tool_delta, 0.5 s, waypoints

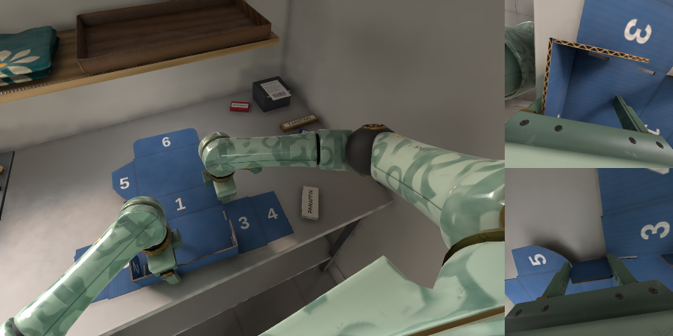R -87 578 391, -9 96 25, 32 27 -91, 67. L -200 608 202, -1 100 2, -38 -3 92, 94. Base. Camera 621, 0 78 63, 100 0 0

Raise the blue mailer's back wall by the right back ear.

R498517485527500500515 L501497508505500500499 B500500500
